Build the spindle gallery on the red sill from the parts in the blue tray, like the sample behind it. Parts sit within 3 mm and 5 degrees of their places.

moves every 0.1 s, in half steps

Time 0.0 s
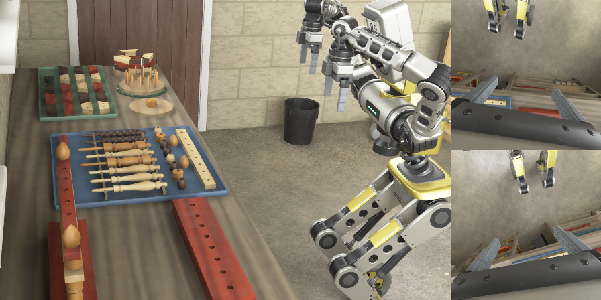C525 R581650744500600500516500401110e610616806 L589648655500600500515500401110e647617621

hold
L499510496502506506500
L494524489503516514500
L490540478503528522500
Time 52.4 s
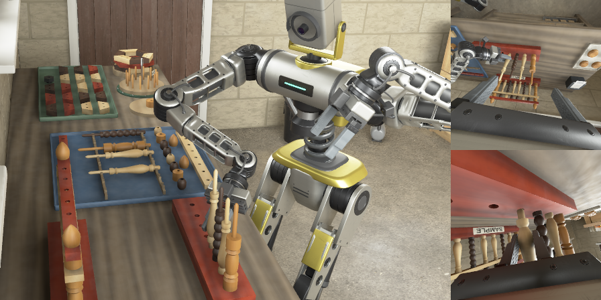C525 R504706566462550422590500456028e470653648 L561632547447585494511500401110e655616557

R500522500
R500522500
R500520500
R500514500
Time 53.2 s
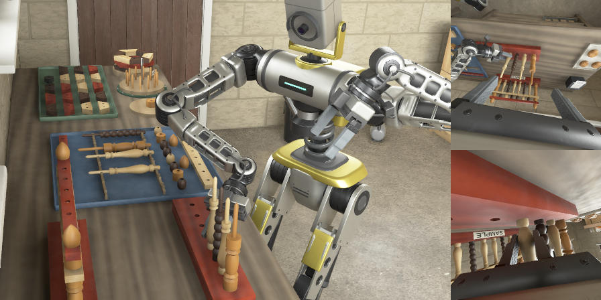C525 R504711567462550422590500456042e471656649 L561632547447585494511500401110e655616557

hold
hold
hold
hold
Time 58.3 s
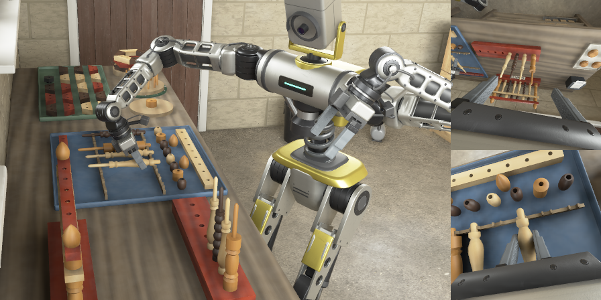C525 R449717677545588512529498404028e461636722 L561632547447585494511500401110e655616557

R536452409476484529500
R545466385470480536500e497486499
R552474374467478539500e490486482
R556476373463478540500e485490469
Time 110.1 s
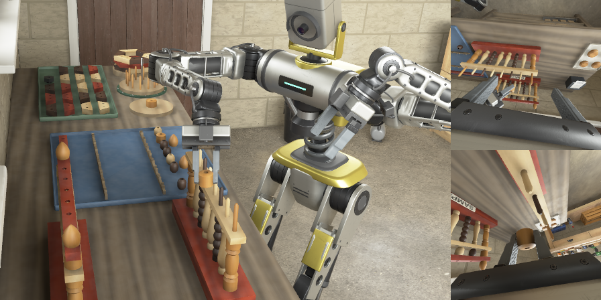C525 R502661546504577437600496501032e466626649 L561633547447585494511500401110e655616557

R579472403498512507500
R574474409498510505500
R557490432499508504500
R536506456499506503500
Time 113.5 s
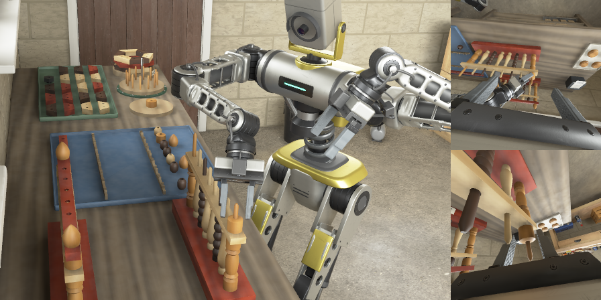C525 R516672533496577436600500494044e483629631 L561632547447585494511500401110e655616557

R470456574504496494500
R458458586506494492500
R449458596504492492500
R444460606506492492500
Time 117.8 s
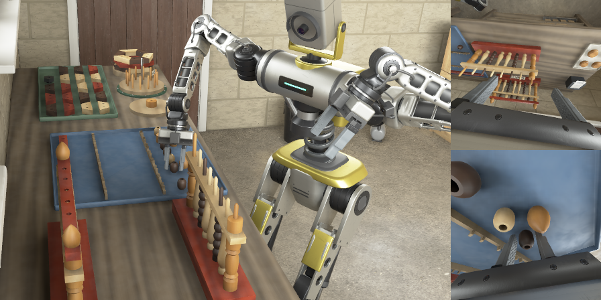C525 R472725686497593463600500493038e493625755 L561632547447585494511500401110e655616557

hold
hold
hold
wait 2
R500474500
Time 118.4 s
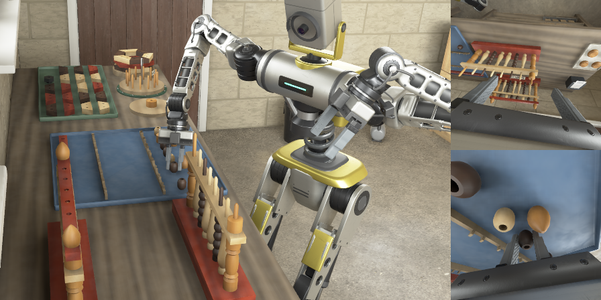C525 R472725686497593463600500493028e493625755 L561632547447585494511500401110e655616557

R500446494e535486515
R493432462501500497500e516500509
R485430425501500496500
R479438397501500496500
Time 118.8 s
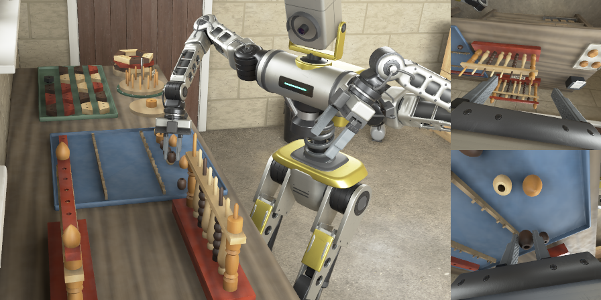C525 R470711675499593463600498493028e494625756 L561632547447585494511500401110e655616557

R477448383499502496500
R477452379499502496500
R481454377501502496500
R487454377501502496500
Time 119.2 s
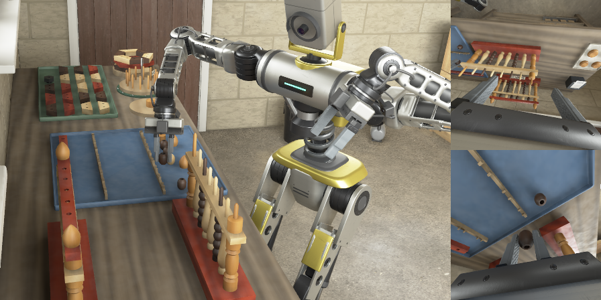C525 R466700649502593464600495492028e475632742 L561632547447585494511500401110e655616557

R489454377499502496500
R494454377499502496500
R498452378499502496500e441502383
R506452377499504498500e451492377
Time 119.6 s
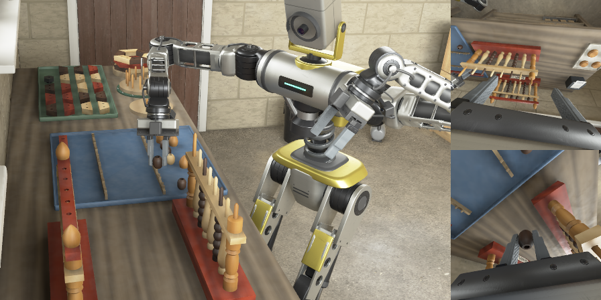C525 R465690623504593463599492490028e459635719 L561632547447585494511500401110e655616557

R515452378499504498500e463488375
R526454379499504498500
R533454381498504501500
R543454386499504503500
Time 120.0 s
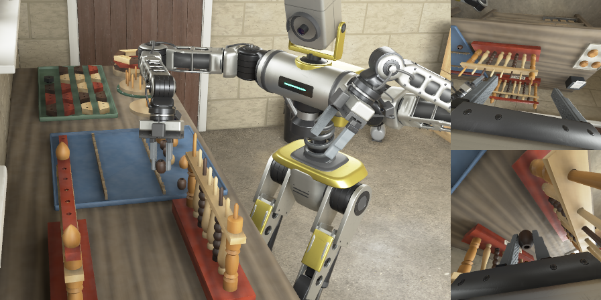C525 R471681598503593463599491487028e454633692 L561632547447585494511500401110e655616557

R553456389499504504500
R560458391499506504500e523468376
R565460393499506504500
R572462397499506504500
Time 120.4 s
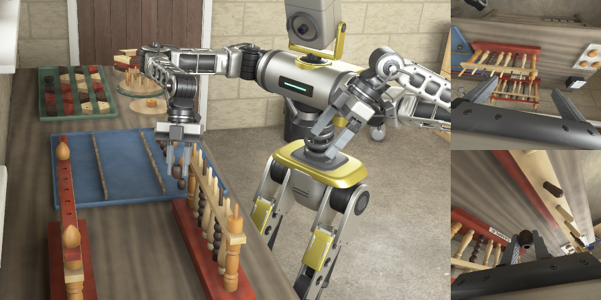C525 R484672575499593464598495483028e458627665 L561632547447585494511500401110e655616557

R578464401499506504500
R582466406499504504500
R583470410499504504500e576470402
R583474414498504505500
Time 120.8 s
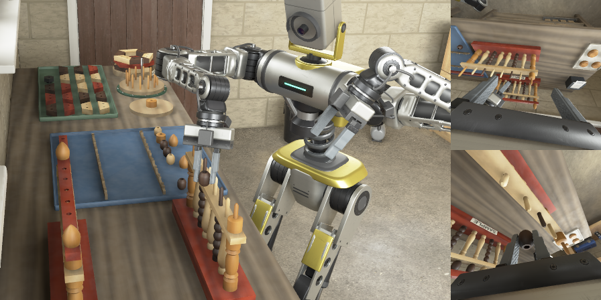C525 R501665555494593464598498479028e472622642 L561632547447585494511500401110e655616557

R579478422498506505500
R562492441
R539506461499502503500
R516508480
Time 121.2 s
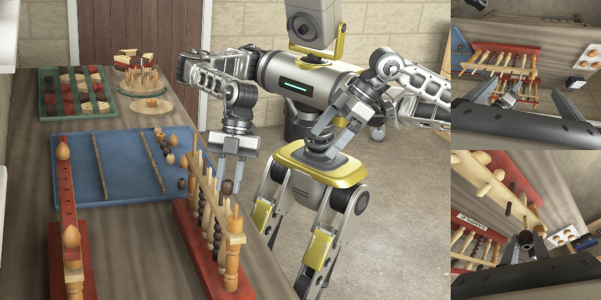C525 R512664543491593464597500476028e487620629 L561632547447585494511500401110e655616557

R506504492
hold
hold
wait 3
R501508502
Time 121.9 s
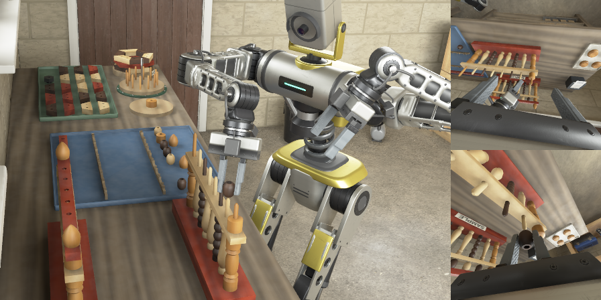C525 R513664543491593464597500476028e488620628 L561632547447585494511500401110e655616557

R501518504
R501528502
R498534501
R498544501
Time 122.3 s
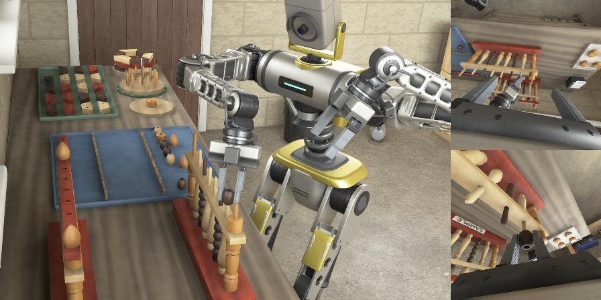C525 R513670543491593464597500476028e487623628 L561632547447585494511500401110e655616557

R500550500
R500540500e499514498
R502524499
R500510500
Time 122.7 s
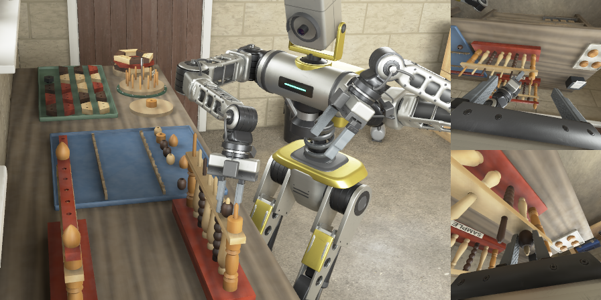C525 R513678543491593464597500476028e487627628 L561632547447585494511500401110e655616557

hold
hold
R500500500500500500511
hold
hold
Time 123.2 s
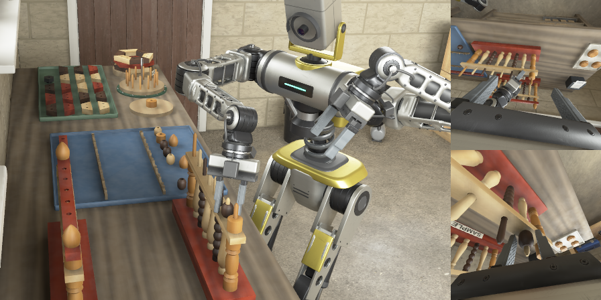C525 R513678543491593463597500476039e486627628 L561632547447585494511500401110e655616557

hold
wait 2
R503482508
R502462518
R495450534
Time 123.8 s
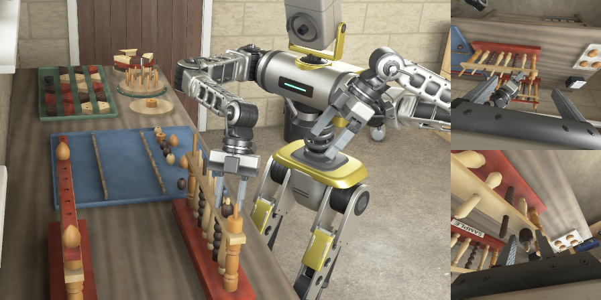C525 R513674545491593463597500477039e485625629 L561632547447585494511500401110e655616557

R483452550
R470456567501500497500
R460458581501500496500e436474566
R450458595501500496500
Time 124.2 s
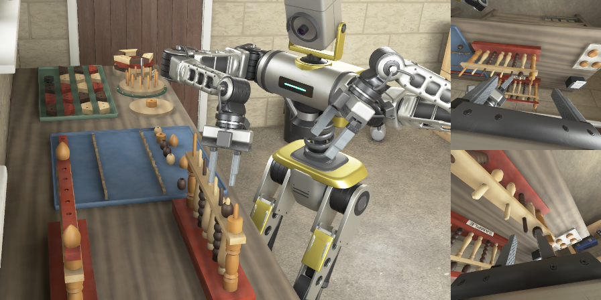C525 R507664558492593463597499476039e474620640 L561632547447585494511500401110e655616557

R444456606502500495500
R439458612502500495500
R440460614
R443468617502500495500e454498617
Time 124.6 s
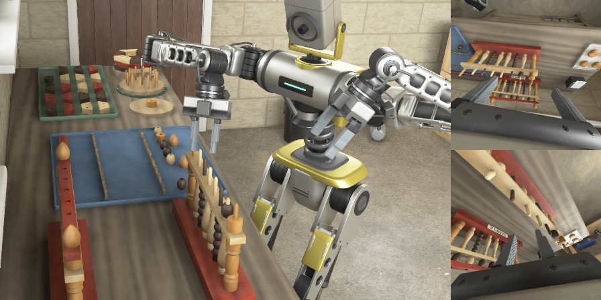C525 R495655582495593463597496476039e461617662 L561632547447585494511500401110e655616557

R444476619502502495500e464502622
R446486620502502495500e473510630
R449496623e485516634
R453508626503502497500e496524643
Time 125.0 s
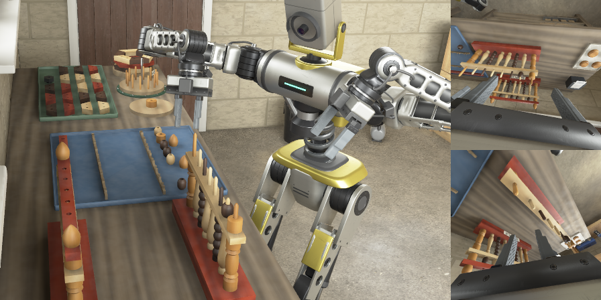C525 R484652607497593464597493475039e455619689 L561632547447585494511500401110e655616557

R455516626502502495500
R458528624
R461534626501502497500
R463540625501504497500
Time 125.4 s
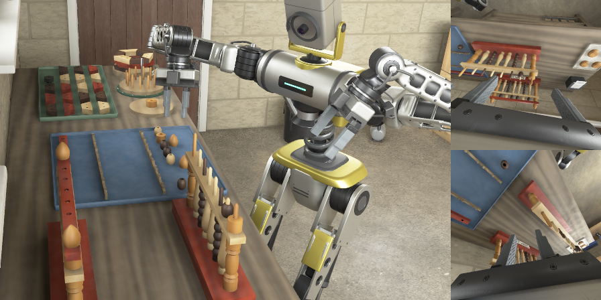C525 R475657634499593464596491474039e460626721 L561632547447585494511500401110e655616557

R465542624
R467544624501502497500
R468546623502504499500e610518610
R470548620502504499500e618520590 Le500500500
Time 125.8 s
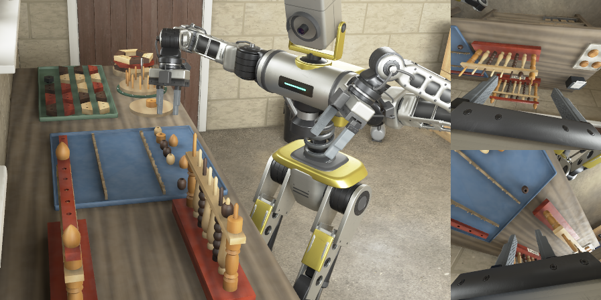C525 R468666660499593464595490472039e482631748 L561632547447585494511500401110e655616557

R472550620502504499500e618518572
R472552620e617510557
R472554622503504501500e610510542
R474556621e596510528
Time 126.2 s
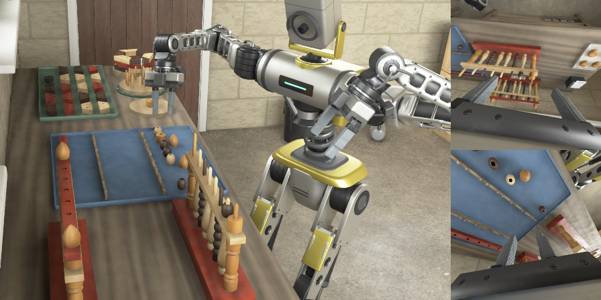C525 R462677685499594465595490469039e507635761 L561632547447585494511500401110e655616557

R478556620501504502500e589510520
R478554620501504504500e579510513
R480556619502504506500e566510507
R482556618500504506500e551514501
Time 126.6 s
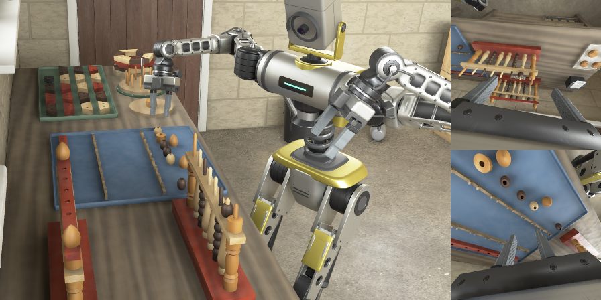C525 R457689711496593465594492466039e523637764 L561632547447585494511500401110e655616557

R484558620502506506500e540518499
R484558620503506508500
R484558620501506508500
R485558617501504508500
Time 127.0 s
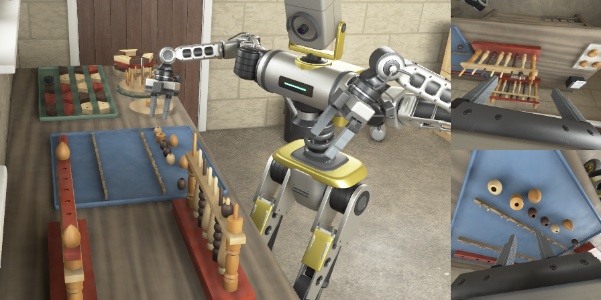C525 R454701737490593465593496462039e531641764 L561632547447585494511500401110e655616557

R487556610501504508500
R491552584502504506500
R493544553
R496526525
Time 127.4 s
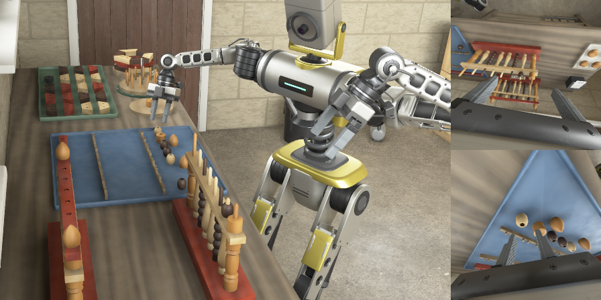C525 R452713755485593465592499460039e530646763 L561632547447585494511500401110e655616557

hold
hold
hold
R497500499
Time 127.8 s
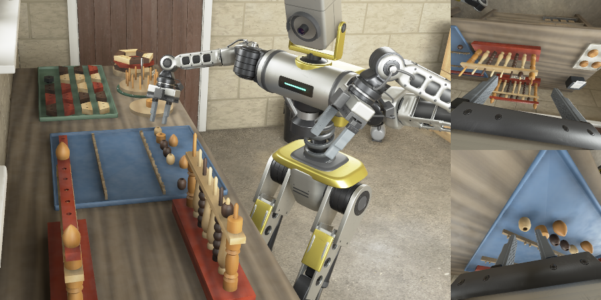C525 R452714756485593466592500460039e530646763 L561632547447585494511500401110e655616557

hold
R500500500
hold
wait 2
R499518498498502501500
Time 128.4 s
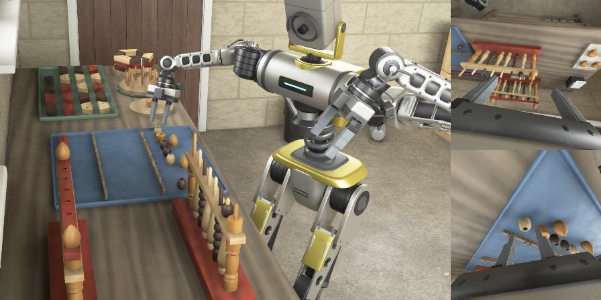C525 R452714756485593466592500460039e529646763 L561632547447585494511500401110e655616557

R501538496
R501548497e491506499
R500544500e491502499
R500532500
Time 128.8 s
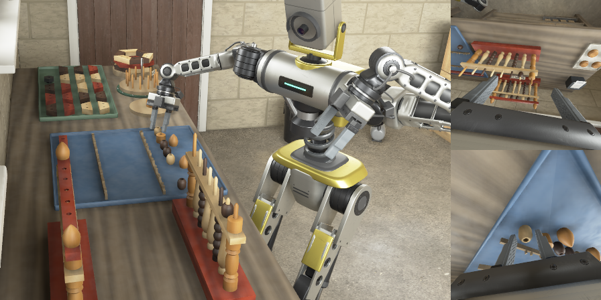C525 R452723756485593465591500459039e528648763 L561632547447585494511500401110e655616557

R499520498
R500510500
hold
hold
hold
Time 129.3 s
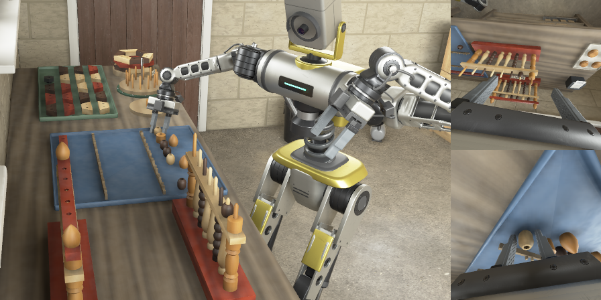C525 R452725755485593465591500459039e527650762 L561632547447585494511500401110e655616557

R500498500501500502462
hold
R500500500500500500500
hold
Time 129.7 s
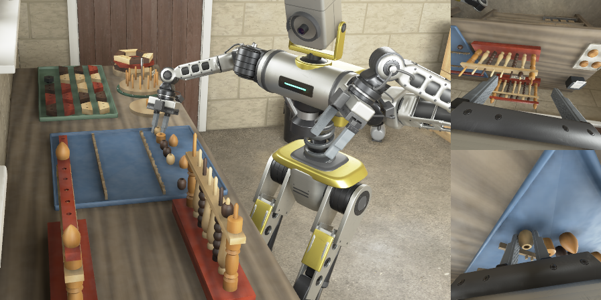C525 R452725755484593466591501459027e528650762 L561632547447585494511500401110e655616557

hold
hold
R500472500
R500444494
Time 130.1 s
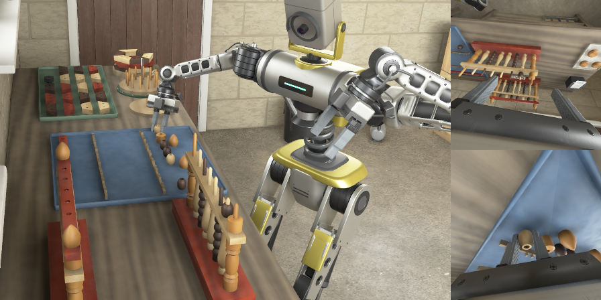C525 R452721755484593466591501459027e528649763 L561632547447585494511500401110e655616557

R500432458e508446510
R500436415e503436509
R502446383499500498500e502452506
R502454372e492470503
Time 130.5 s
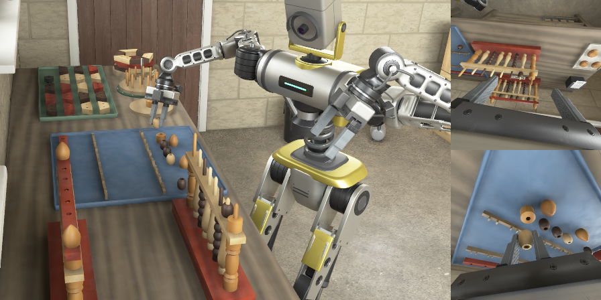C525 R452708733485593466591500459027e529636764 L561632547447585494511500401110e655616557

R502458370
R504462370499500498500
R506462369
R506462369499500498500e439492494
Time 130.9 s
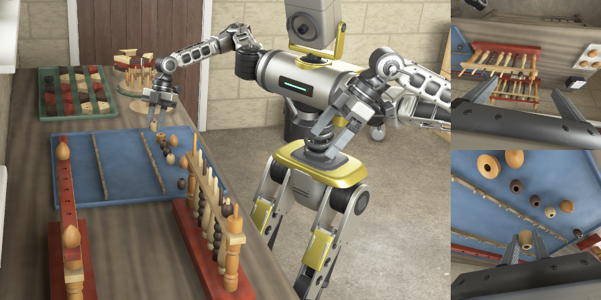C525 R453700709485593466591499459027e522632764 L561632547447585494511500401110e655616557

R507460368e427500489
R508460370499500498500e416502484
R513460371e402500474
R514460370e393502461
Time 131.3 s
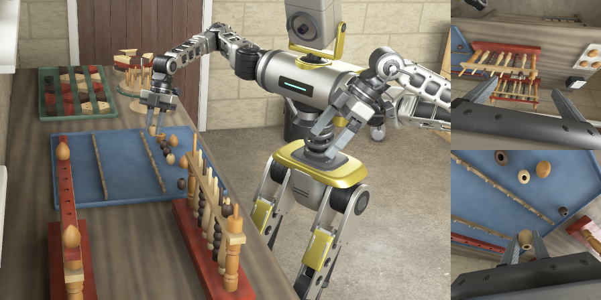C525 R455692681487593466591499460027e504632761 L561632547447585494511500401110e655616557

R516460370499500498500e384506447
R519460371
R523462371
R528460372
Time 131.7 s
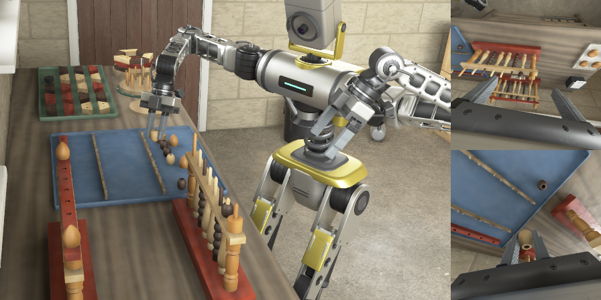C525 R460683653487593467592498460027e479632746 L561632547447585494511500401110e655616557

R530460373497500499500
R533462374
R539462372
R543462373e442478355
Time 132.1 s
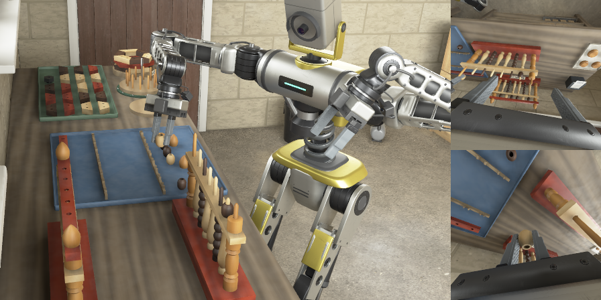C525 R467675626488593466591497460027e460630719 L561632547447585494511500401110e655616557

R548464376e461470351
R551468379e478472355
R556470381e495474356
R563472381498500501500e510474357
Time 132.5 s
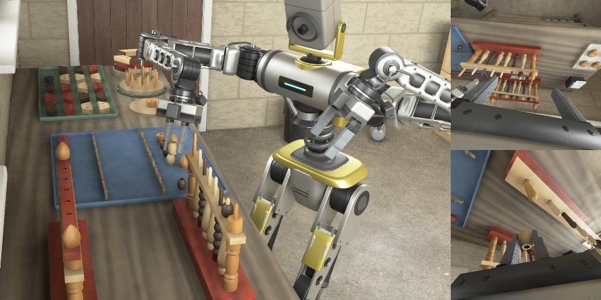C525 R478668601488593466591497459027e454624688 L561632547447585494511500401110e655616557

R568476384e524478361
R572478384499500503500e537478367
R575482387e549480373
R579484390499498503500e562482379
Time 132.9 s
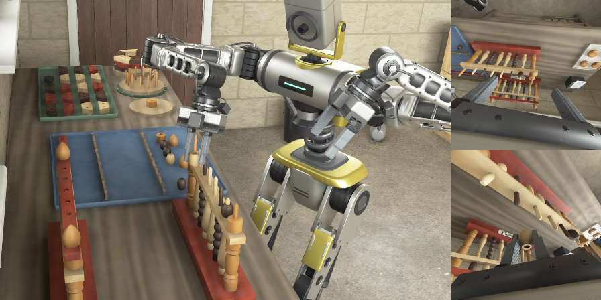C525 R494664576486593467591499459027e462619659 L561632547447585494511500401110e655616557

R577486393499498503500e572486389
R573488399
R555500422497500503500
R536512450
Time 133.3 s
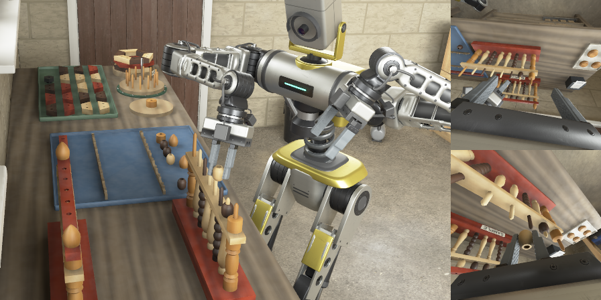C525 R507663558484593466591501459027e477617638 L561632547447585494511500401110e655616557

R517512475
R506506492
hold
R500500500
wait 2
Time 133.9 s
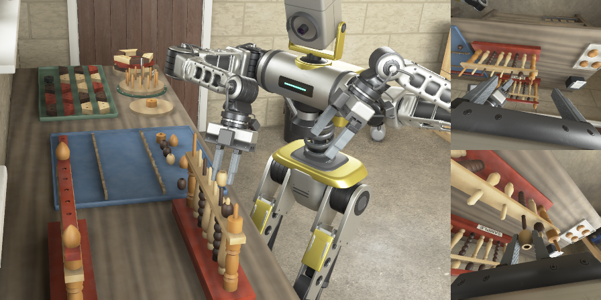C525 R509664555484592465591500459027e479618635 L561632547447585494511500401110e655616557

hold
R500508500
R500518500
R500528500
R497534499
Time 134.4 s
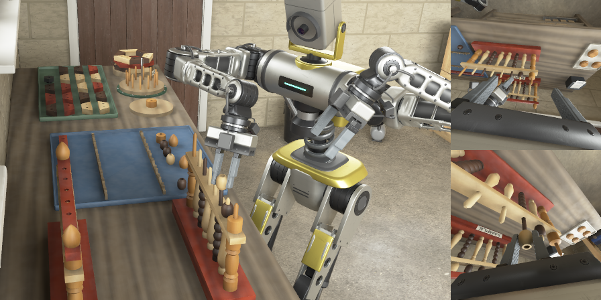C525 R509668555484592465591500459027e479621635 L561632547447585494511500401110e655616557

R500546500
R500552500
R500542500e499514498
R500522500
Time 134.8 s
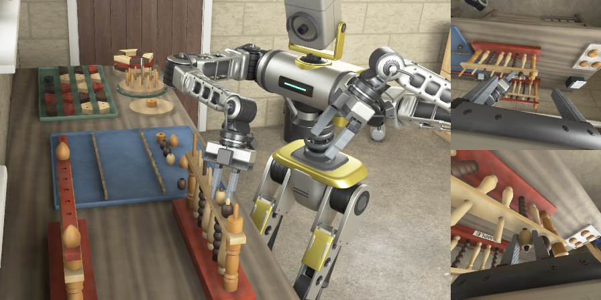C525 R509677555484592465591500459027e478624635 L561632547447585494511500401110e655616557

R500508500
hold
R500502500
hold
R500502500502500499511
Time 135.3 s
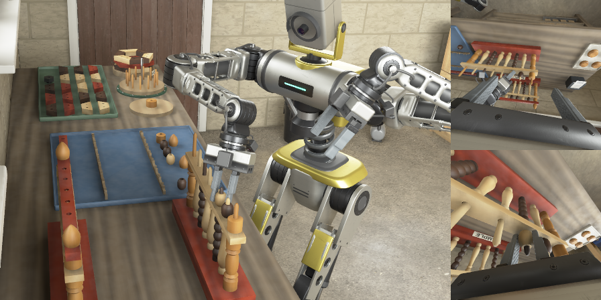C525 R509678555484592465591500459027e478625635 L561632547447585494511500401110e655616557

hold
hold
hold
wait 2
R503480508
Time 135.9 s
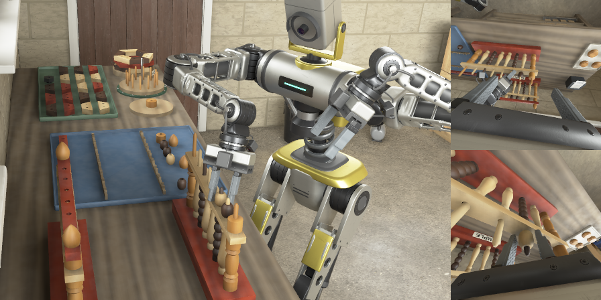C525 R509678555485593466591500459038e478625635 L561632547447585494511500401110e655616557

R504460518
R496448531499498498500
R481448543499496496500
R463448557499494496500
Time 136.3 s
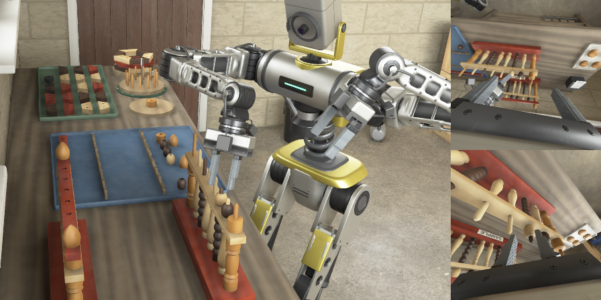C525 R508668561486593465592499461038e474620640 L561632547447585494511500401110e655616557

R449450573500492494500
R437454587499492492500e438484597
R431460600499492492500
R432476610500490494500
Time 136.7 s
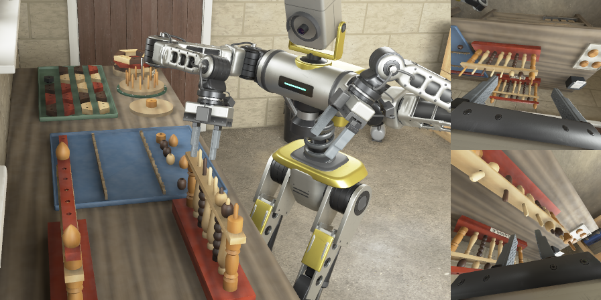C525 R495658579493593463594494466038e461618660 L561632547447585494511500401110e655616557

R435496618502490493500
R440512620502492493500
R445522623501494496500
R451534623501496496500e498528649
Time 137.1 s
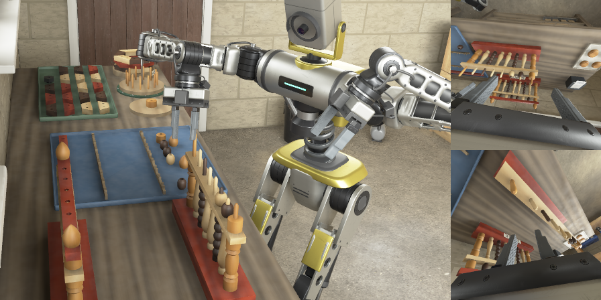C525 R482659604499593463595490472038e454624689 L561632547447585494511500401110e655616557

R456540623502496495500
R460544622503496497500
R462546623501496497500
R466550622502496499500
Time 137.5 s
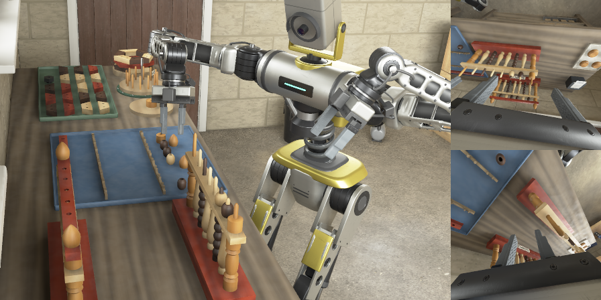C525 R473668630502593463596488475038e460630721 L561632547447585494511500401110e655616557

R468552623502496499500
R472556622
R474558621501498502500
R479560622e610496591
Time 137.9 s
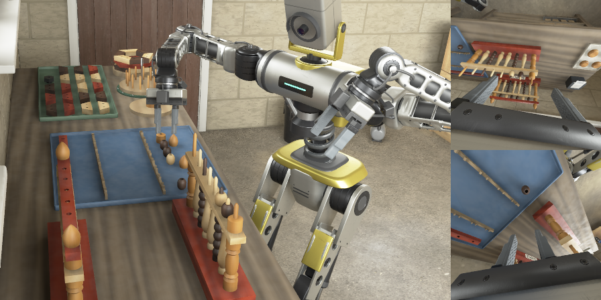C525 R468680656503593463597488477038e480631747 L561632547447585494511500401110e655616557

R482560620501498504500
R486562619500500506500
R491564622503500508500
R493564621503500508500e603488534
